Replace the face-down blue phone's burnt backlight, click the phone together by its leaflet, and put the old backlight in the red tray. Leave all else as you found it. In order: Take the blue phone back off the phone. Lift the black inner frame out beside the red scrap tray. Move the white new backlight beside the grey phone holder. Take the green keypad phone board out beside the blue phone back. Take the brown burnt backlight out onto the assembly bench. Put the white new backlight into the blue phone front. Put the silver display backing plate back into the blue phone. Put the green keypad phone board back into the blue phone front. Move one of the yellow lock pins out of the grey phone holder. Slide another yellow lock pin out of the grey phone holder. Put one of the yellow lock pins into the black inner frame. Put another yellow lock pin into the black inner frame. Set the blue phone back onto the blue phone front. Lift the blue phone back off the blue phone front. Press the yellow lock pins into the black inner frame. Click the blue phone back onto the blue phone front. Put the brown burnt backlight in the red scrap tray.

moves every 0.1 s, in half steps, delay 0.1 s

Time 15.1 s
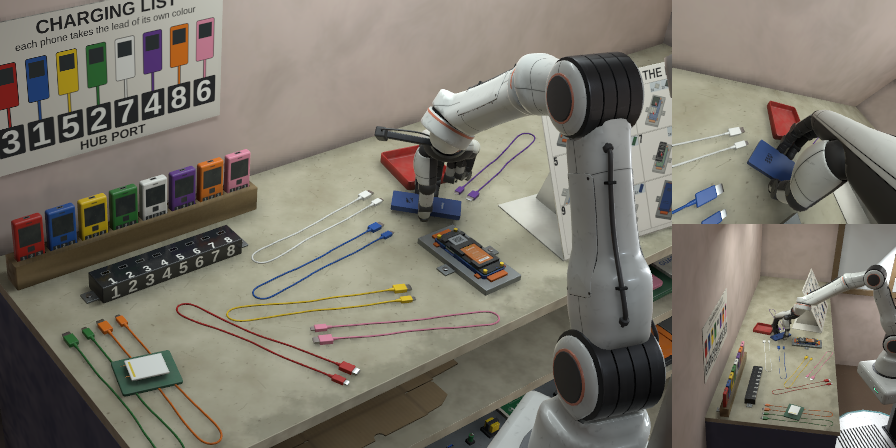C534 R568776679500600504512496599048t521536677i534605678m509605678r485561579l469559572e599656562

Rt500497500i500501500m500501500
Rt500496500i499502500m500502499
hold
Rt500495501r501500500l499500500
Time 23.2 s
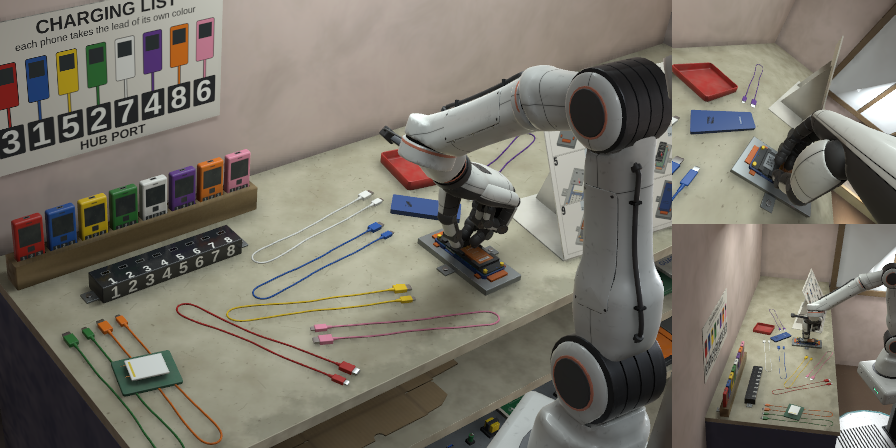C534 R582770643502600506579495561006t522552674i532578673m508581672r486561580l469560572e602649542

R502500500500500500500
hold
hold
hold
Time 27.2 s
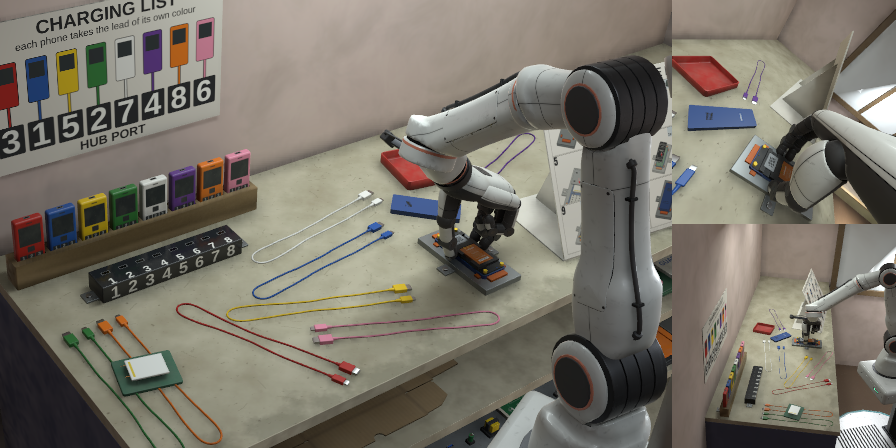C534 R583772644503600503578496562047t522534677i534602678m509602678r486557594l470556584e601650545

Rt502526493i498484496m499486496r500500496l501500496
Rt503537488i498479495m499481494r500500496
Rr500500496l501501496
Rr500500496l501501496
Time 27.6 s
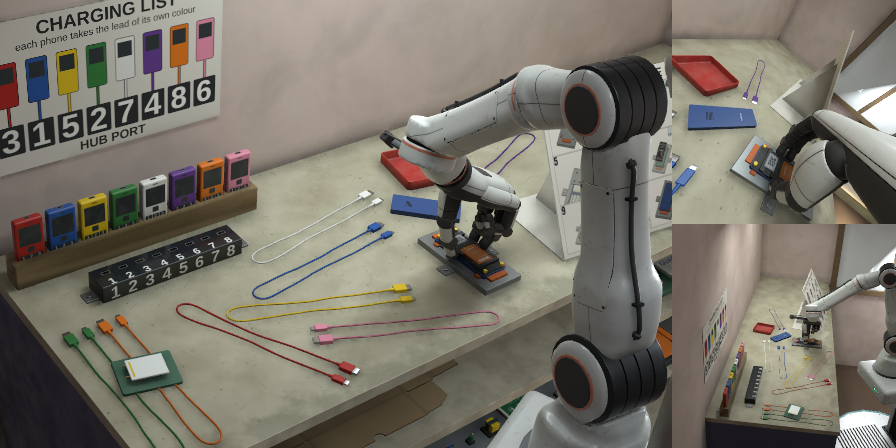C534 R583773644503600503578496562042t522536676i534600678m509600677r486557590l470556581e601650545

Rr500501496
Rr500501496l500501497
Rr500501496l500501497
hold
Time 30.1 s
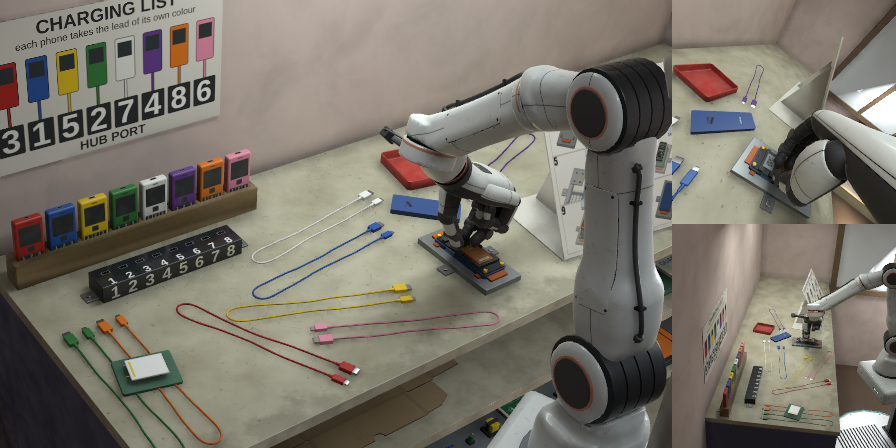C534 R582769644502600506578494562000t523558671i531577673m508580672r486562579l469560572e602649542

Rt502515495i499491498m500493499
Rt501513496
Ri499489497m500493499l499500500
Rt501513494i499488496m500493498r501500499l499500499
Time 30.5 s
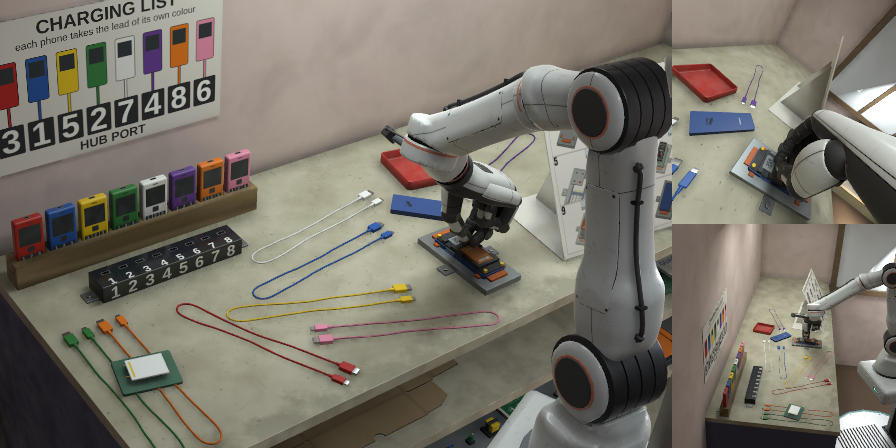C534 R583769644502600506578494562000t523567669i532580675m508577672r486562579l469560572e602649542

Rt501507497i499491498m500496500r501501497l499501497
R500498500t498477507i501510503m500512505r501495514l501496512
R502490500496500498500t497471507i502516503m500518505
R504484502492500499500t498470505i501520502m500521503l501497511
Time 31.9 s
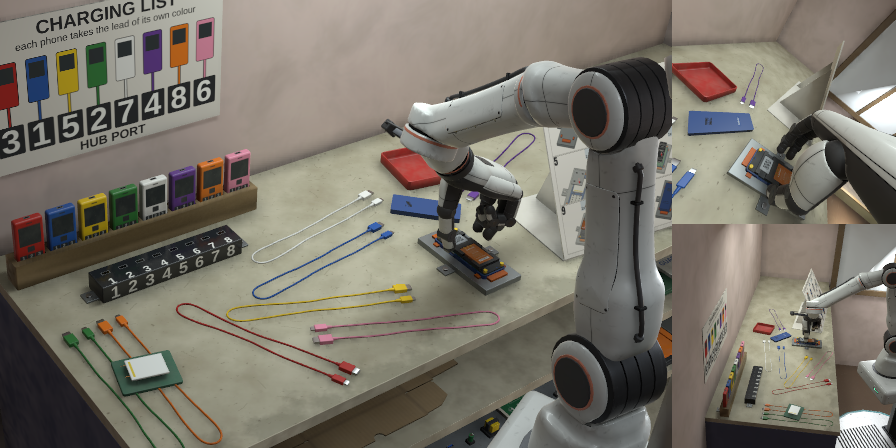C534 R583767644503600503578496562057t521528677i534605678m509606678r486557594l470555585e602649542

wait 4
R500512500
R500522500
R502524500
R502518500
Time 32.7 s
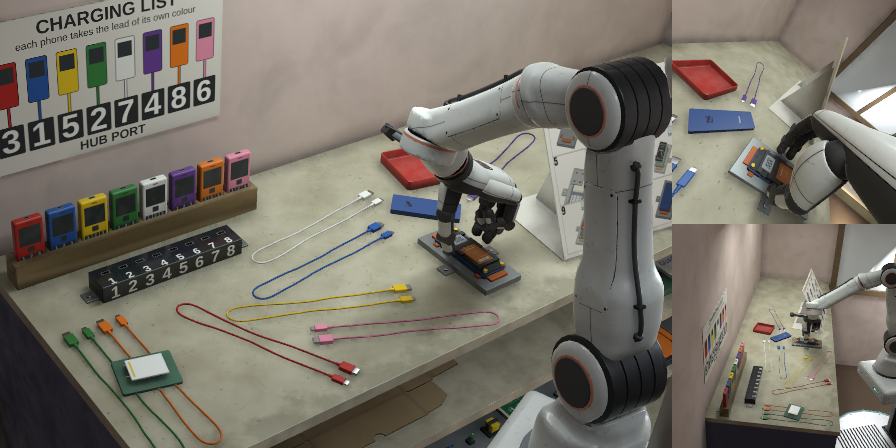C534 R583770644503600502578496562057t521528677i534605678m508606678r486557594l470555585e602649544

hold
R500502498
hold
hold
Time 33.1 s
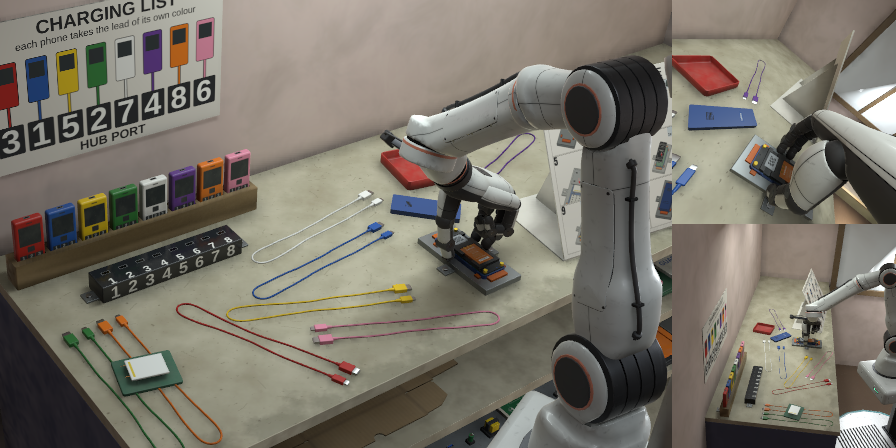C534 R583772644503600503578496562057t521528677i534605678m508606678r486557594l470555585e601650545

Rt500503500i500496500m500497500
Rt500506500i500494500m500495500
Ri500494500
Rt500505500i500499500m500495500
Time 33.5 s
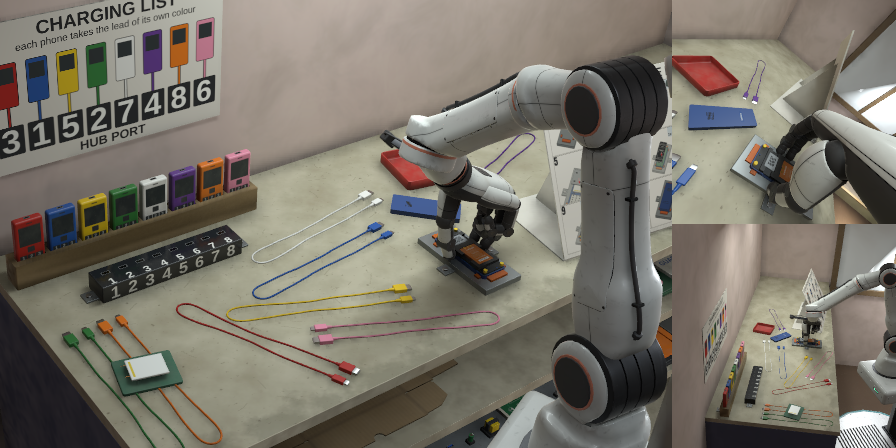C534 R583772644503600503578496562050t522531677i534602679m508602678r486556595l470555585e601650545

Rt500505500m500495500
Rt500505500m500495500
Rt500506500m500494500
Rt500506499m500499499
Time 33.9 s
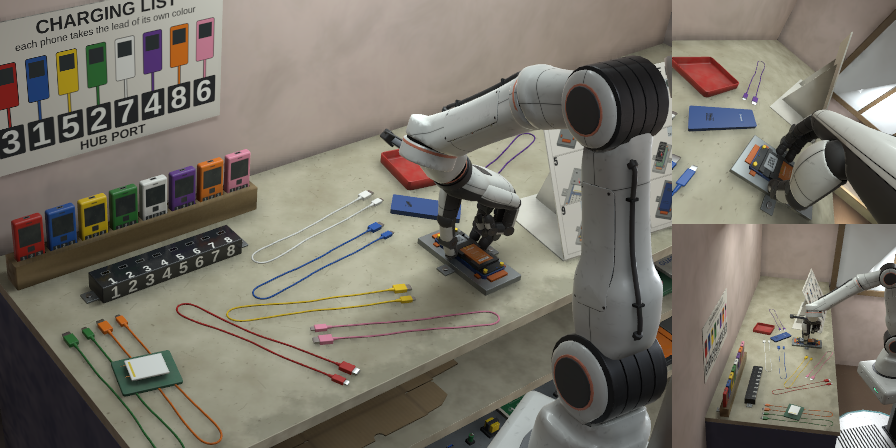C534 R583772644503600503578496562044t522535677i534602679m508599678r486556594l470555585e601650545

Rt500507499
Rt500502499i500498499m500499499
Rt501514497i499491498m500491498r500501497l500500498
Rt502528492i498484497m500485496r500500496l501500496
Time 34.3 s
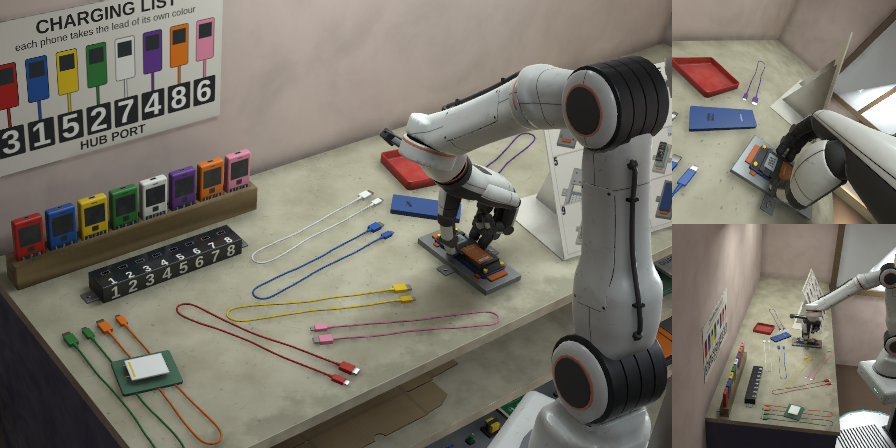C534 R583772644503600503578496562041t522538676i534601678m508599677r486557594l470555585e601649545

Rt503537487i498481496m500481494r500500496
Rt503527490i499488497m500484494r500500496l501501496
Rt503528489i499488496m499483494r500500496l501501496
Rt503529489i498487496m499482494r500500496
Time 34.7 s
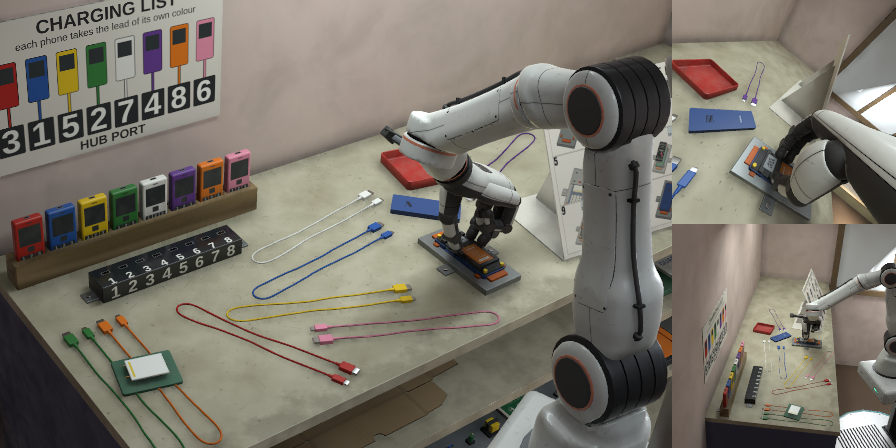C534 R583771644503600503578496562026t522548675i533593677m509597677r486557589l470556580e601649544

Rr500501496l500501497
Rr500501496l500501497
hold
Rr499501496l500501497
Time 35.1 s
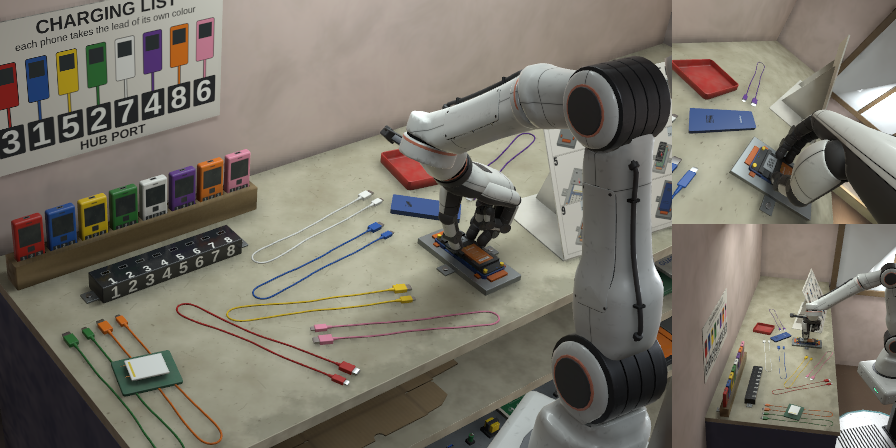C534 R583771644503600503578496562026t522548675i533593677m509597678r486558584l470557576e601649544

hold
hold
R502508496t503525490i499489497m499484494r500501500
R502502496t501507497i500498499m500494497r500499503l501499504
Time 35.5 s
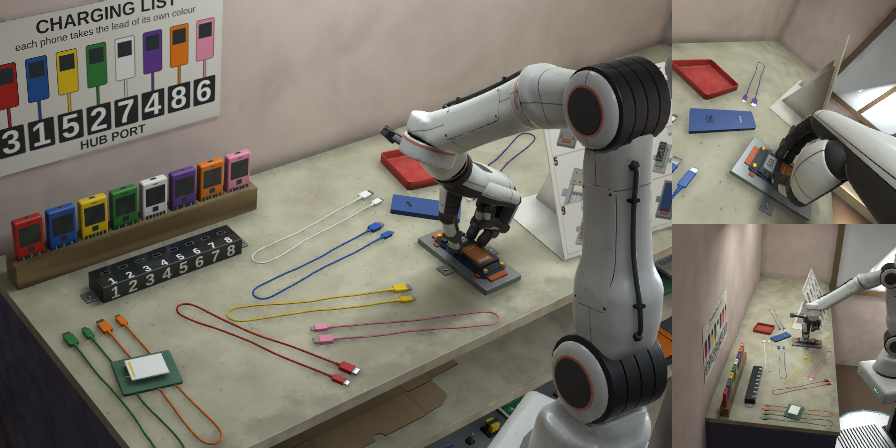C534 R583770644503600503578496562026t522548675i533593677m509597678r486558581l469558573e601649544

R502500496t500487501i501509501m500505500r500499507l501498505
Rt499479502i501513501m500509500l501498509
Rt499477503i501514502m500511501r500500504
Rt499484501m500506500r500500503l500499505
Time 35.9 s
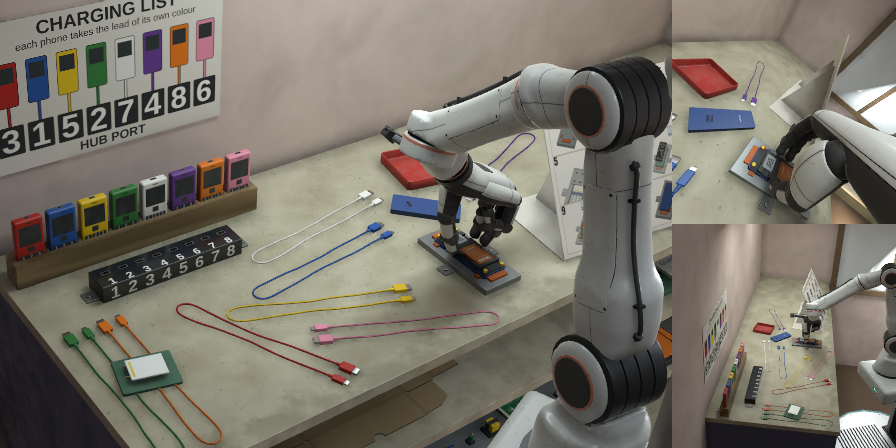C534 R583770644503600503578496562050t521532676i534604678m509603678r486557588l470556581e602649544

Rt500497500i500501500m500501500r500500503
Rt500502500r500500503l500500502
Rr500500503
Ri500499500r500500503
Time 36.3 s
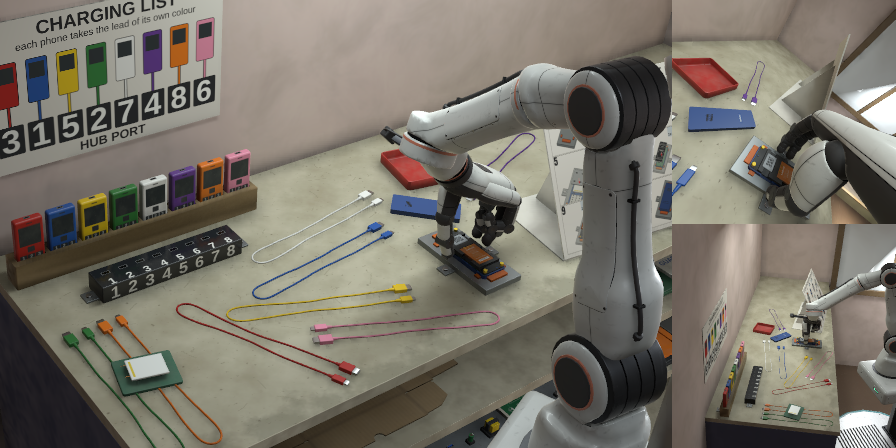C534 R583771644503600503578496562060t521526677i534607678m509606678r486557591l470555585e602649544

hold
R500506500
R500512500
hold
hold
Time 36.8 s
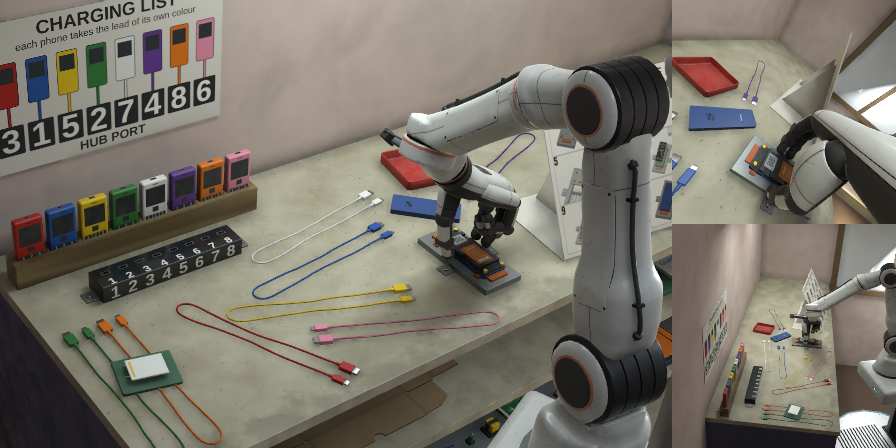C534 R583772644503600503578496562059t521526677i534606678m509606678r486557594l470556585e601650545

hold
R502504498
R502510498
R500510498
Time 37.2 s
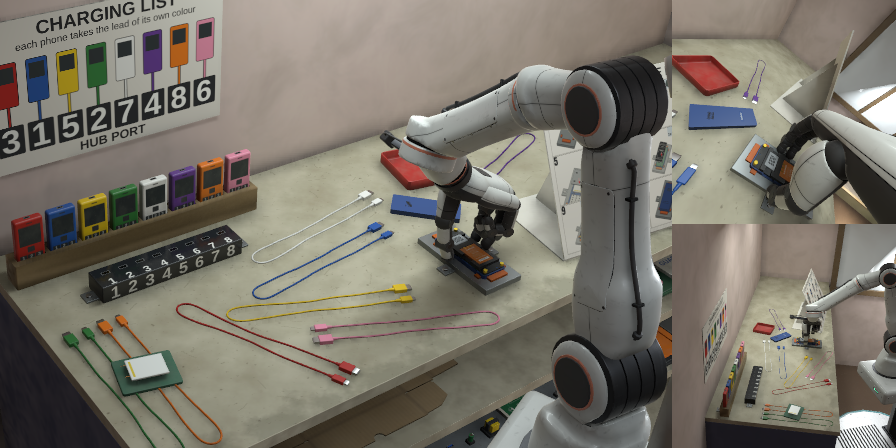C534 R583773644503600503578496562059t521526677i534606678m509606678r486557594l470556585e601650545

R500510500
hold
hold
R502502502i500501500
R504496502
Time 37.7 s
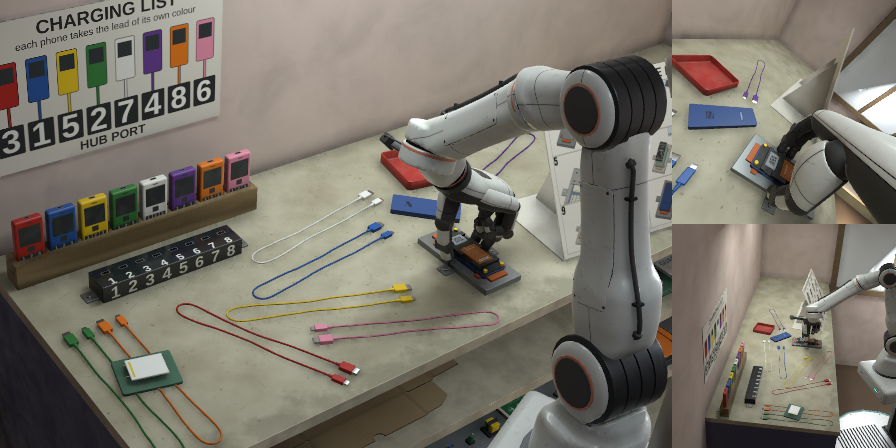C534 R583773644503600503578495562058t521526677i534606678m509606678r486557594l470556585e601650546

R504494502
Rt501502499
R502498500t501501499
hold
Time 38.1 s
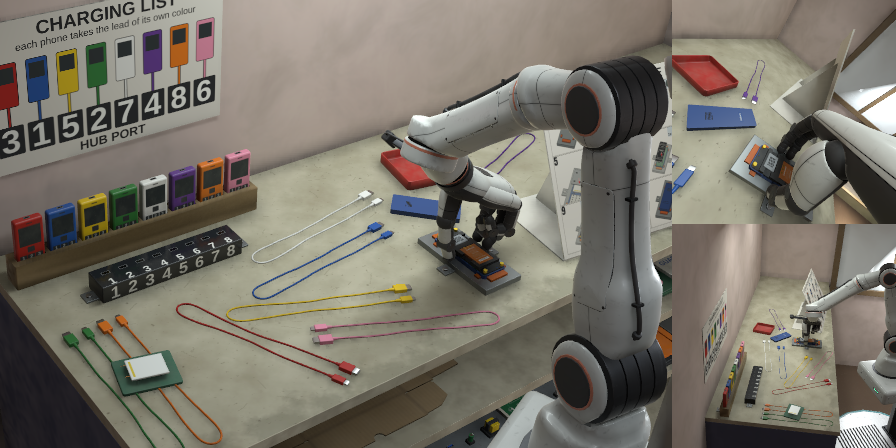C534 R584773644503600503578496562058t522528676i534606678m509606678r486557594l470556585e601650545

Rt500502500i500498500m500498500
Rt500503501i500495500m500495500
hold
Rt500504500i500495500m500495500
Rt500505500i500496500m500495500
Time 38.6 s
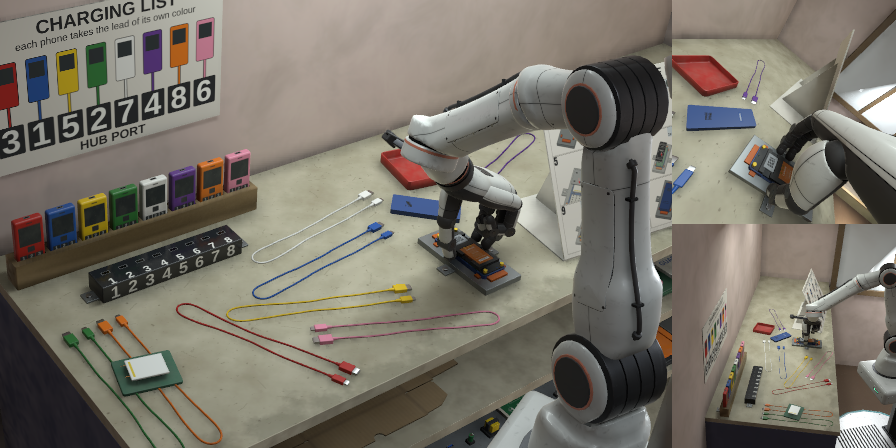C534 R584773644503600503578496562052t522529677i534602678m509602678r486557594l470556585e601650545

Rt500505500i500495500m500495500
Rt500506500i500495500m500501500
Rt500507500i500501500
Rt500508498i499497499m500496499r500500499l500500499
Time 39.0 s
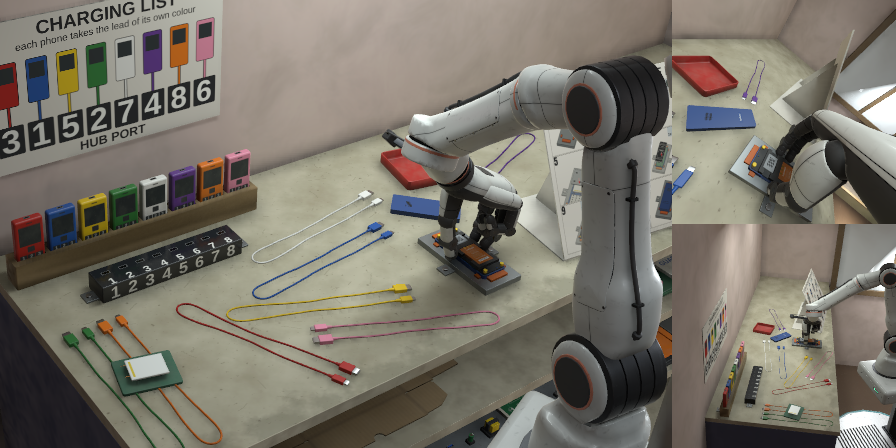C534 R584772644503600503578496562046t522531677i534598678m509599678r486557594l470556585e601650545

Rt501522495i498489498m500488497r500501496l500500497
Rt503534489i498481495m499481494r500500496l501501496
Rt503539487i498480494m499481493r500500496l501501496
Ri498480494m499481493r500500496l501501496
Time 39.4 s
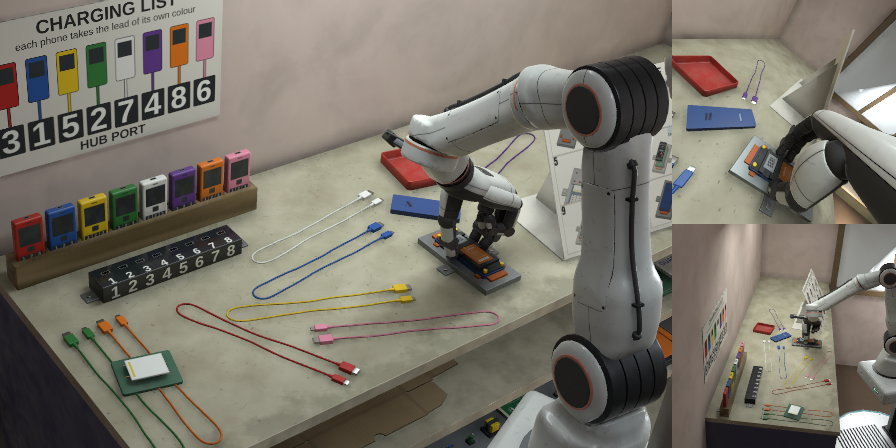C534 R584772644503600503578496562043t521534677i533598678m509598678r486557591l470556582e601650545

Rr500500496l501501497
Rr500501496l501501497
Rr500501496l500501497
hold
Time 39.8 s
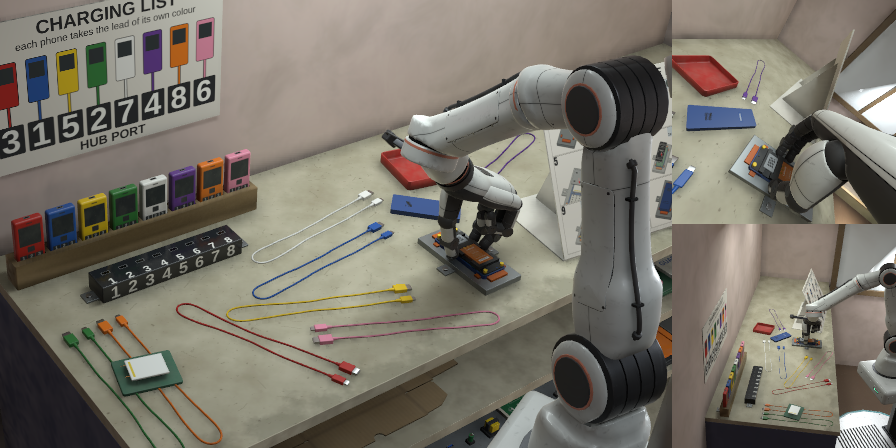C534 R584773644503600503578496562042t521534676i534598678m509598678r486558586l470557578e601650545

Rr499501496l500501497
hold
Rr499501497l500501497
hold
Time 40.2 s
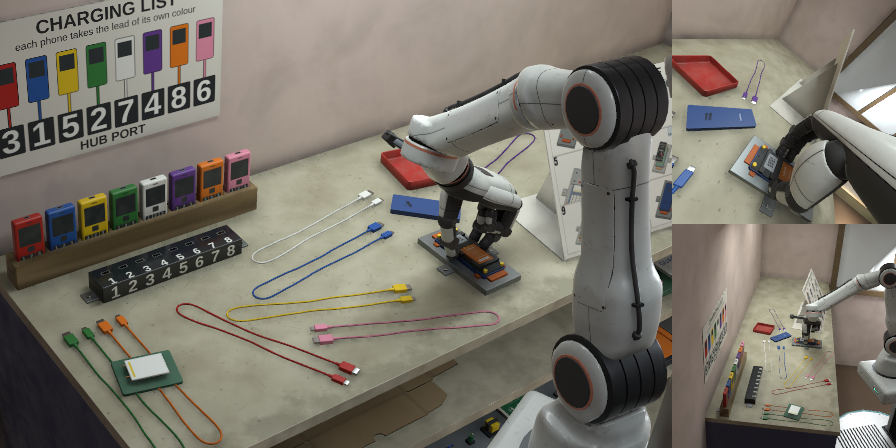C534 R584773644503600503578496562042t521534676i534598678m509598678r486559581l470559574e601650545

Rr500502499
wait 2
R500498500
R500496500502500498500
R500494498
R500492498
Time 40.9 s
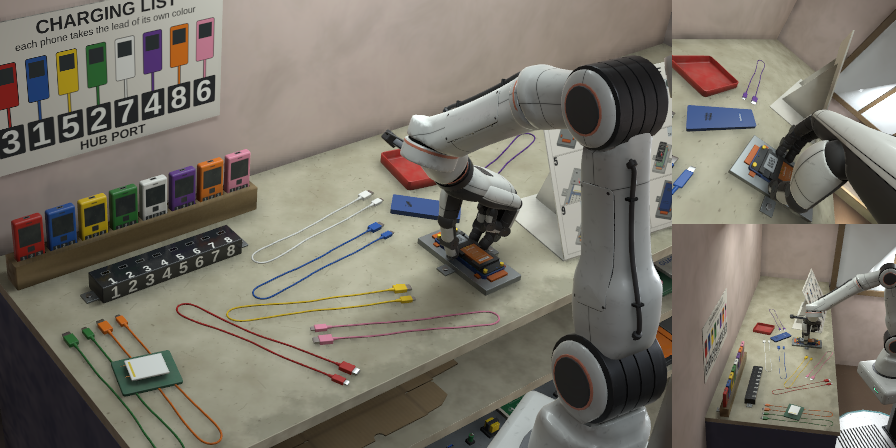C534 R584772644504600503578495562042t521534676i534597678m509598678r486560580l469559572e601650545

R500490500
R500488500502500500500
hold
hold
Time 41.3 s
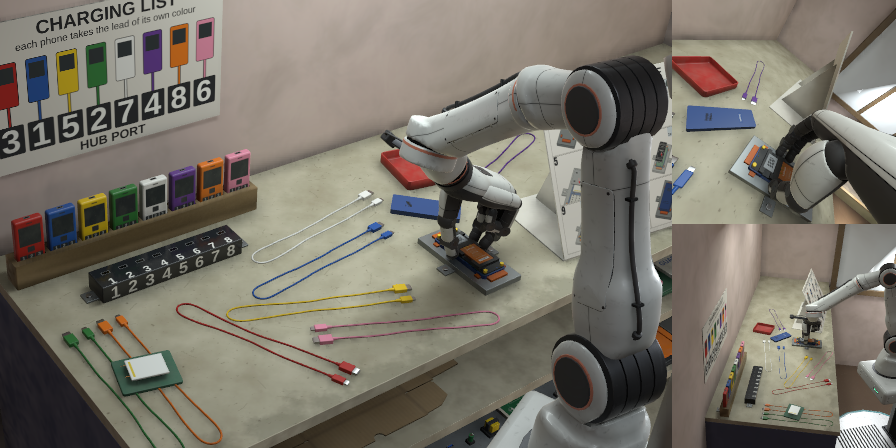C534 R584772644504600503578495562042t521534676i534598678m509598678r486560580l469559572e601650545

R502486498502500500500
R502484498504500500500
R502484498506500502500
R502482498
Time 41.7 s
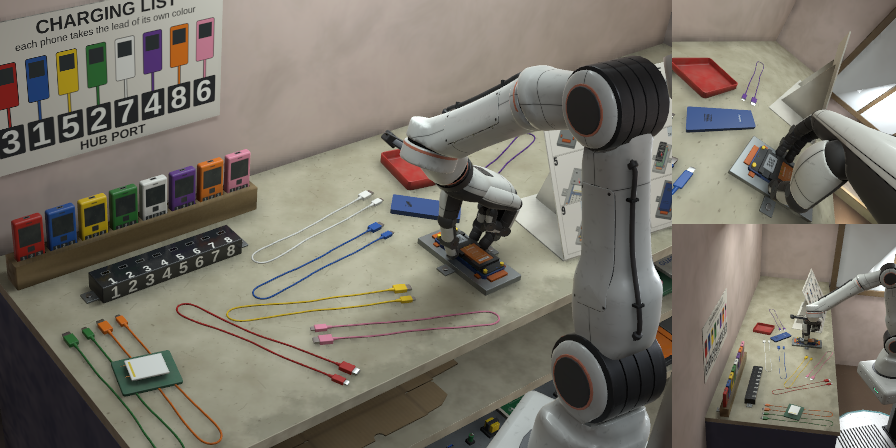C534 R584772644503600505578494562042t521534676i534598678m509598678r486560580l469559572e601649544

hold
R500484498502500500500
hold
hold
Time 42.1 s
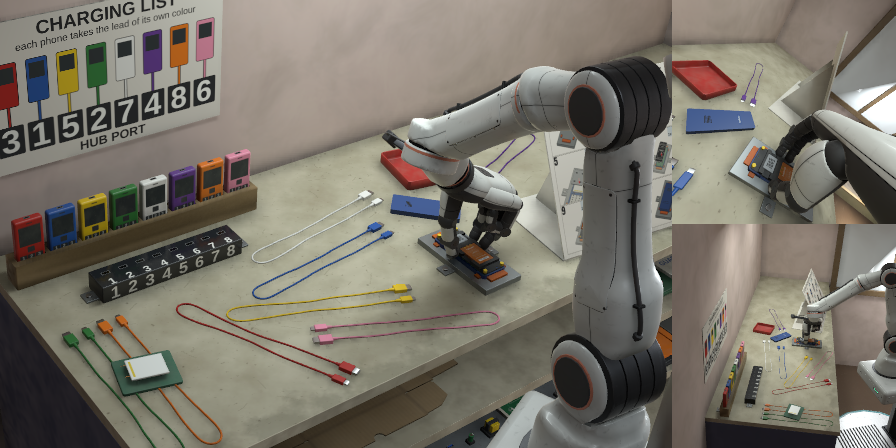C534 R584772644503600506578494562042t521534677i534597678m509598678r486560580l469559572e602649544

R502482498502500500500
R502480498
R500482498502500500500
Rt505537488i499488497r499501499
R508506499t504527492i500496500m500493499
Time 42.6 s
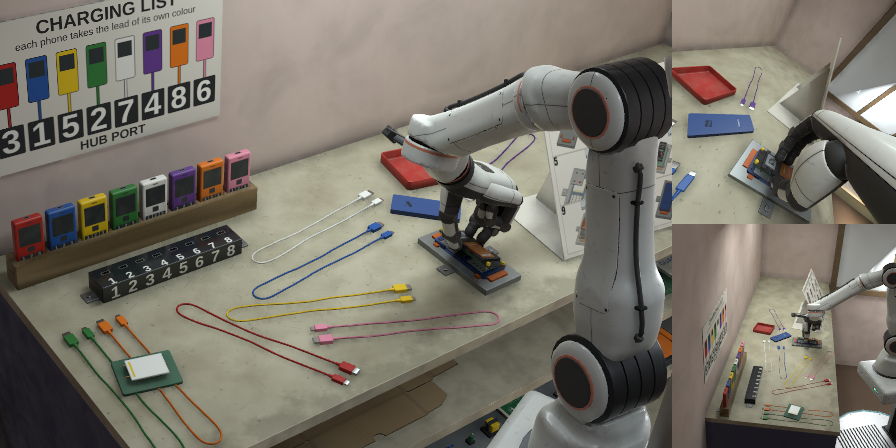C534 R583768644502600508578493562015t520546674i532581673m508584673r486560580l469559572e602648542

Rt504519495i500499501m500497501r500501500l500500501
Rt503515496i500502501m500499501r500500501
Rt503511497i500505502m500502502r500499502l501499502
Rt502507498i501507502m500505502r500499503l501498503
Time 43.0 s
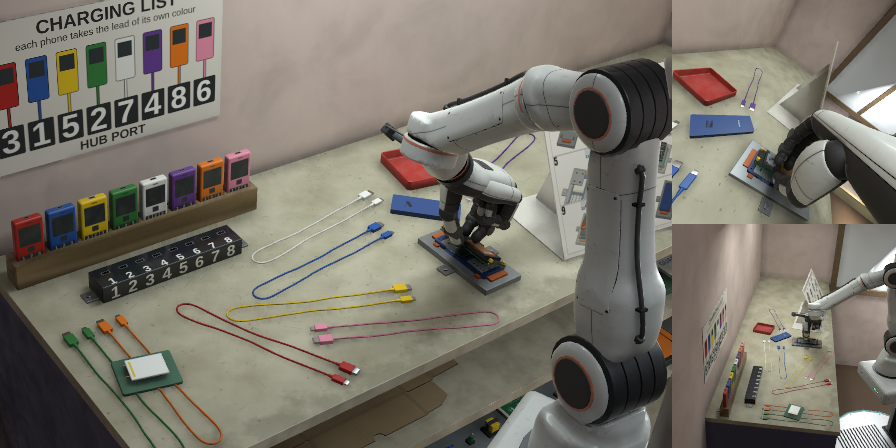C534 R582768644503600508578493562011t520548674i532579674m508580673r486561580l468560573e603648541

R510512501t502502500i501507502m501507503r500499504l501498503
Rt501498501i501507502m501508503r500499504l501499503
Rr500499504l501499504
Rr500499504
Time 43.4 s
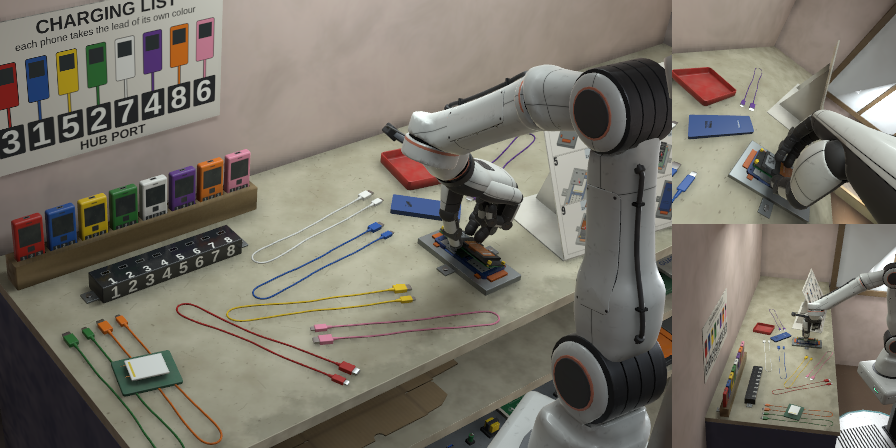C534 R583768644502600508578493562025t520541676i533588677m509587676r486559584l469557576e603649542

Rl501499503
Rt502506499
Rt502507499i500499500m500499500
hold
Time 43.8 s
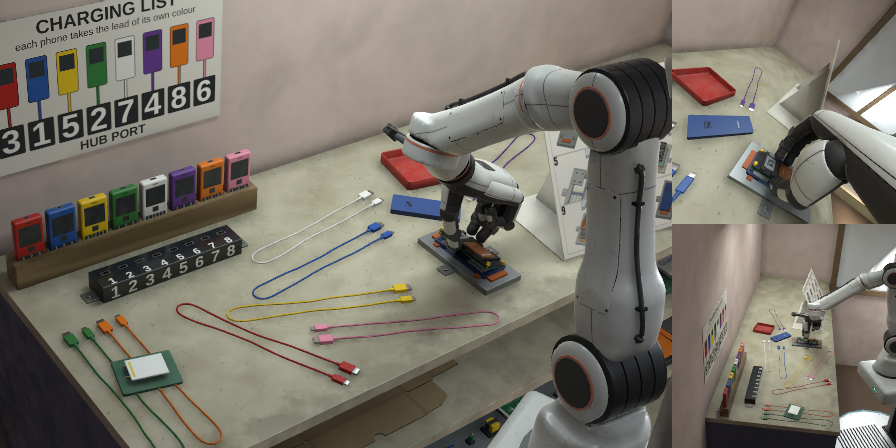C534 R583768645502600508578493562030t520539677i533590677m509590677r486558588l470556580e603649542

hold
Rt501508498l500501499
Rt502509498i500499500m500499500
Rt502511497i500497499m500497499r500500499
